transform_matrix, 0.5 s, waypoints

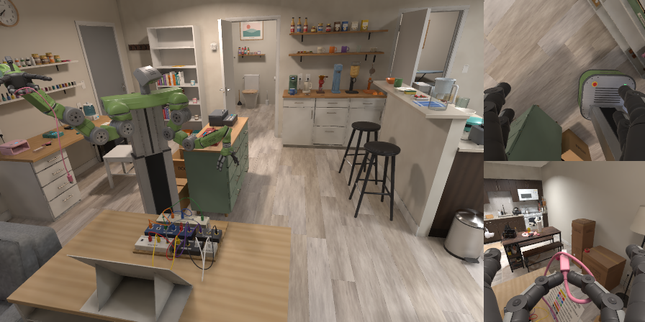R 495 -572 1628, 97 22 -14, 22 -97 0, 126, tips 18 -83 142, 18 82 143, -18 10 145, -18 -8 143. L 363 384 941, 0 0 -100, 0 -100 0, 126, tips 18 74 147, 18 -74 147, -18 -74 147, -18 74 147. Base. Camera 1822 -496 1775, -75 51 -43, 58 81 -4
right matrix: 0.133 0.224 0.966 0.495 0.034 -0.975 0.221 -0.572 0.991 0.003 -0.137 1.628; gripper: 0.126; thumb: 0.018 -0.083 0.142; index: 0.018 0.082 0.143; middle: -0.018 0.010 0.145; ring: -0.018 -0.008 0.143
left matrix: 1.000 -0.001 -0.002 0.363 -0.001 -1.000 0.001 0.384 -0.002 -0.001 -1.000 0.941; gripper: 0.126; thumb: 0.018 0.074 0.147; index: 0.018 -0.074 0.147; middle: -0.018 -0.074 0.147; ring: -0.018 0.074 0.147
base: 0.000 0.000 0.000

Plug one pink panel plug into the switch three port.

right matrix: 0.132 0.224 0.966 0.495 0.034 -0.975 0.221 -0.572 0.991 0.003 -0.137 1.628; middle: -0.018 -0.003 0.139; ring: -0.018 0.006 0.136
left matrix: 1.000 -0.001 -0.001 0.363 -0.001 -1.000 0.000 0.384 -0.001 0.000 -1.000 0.941
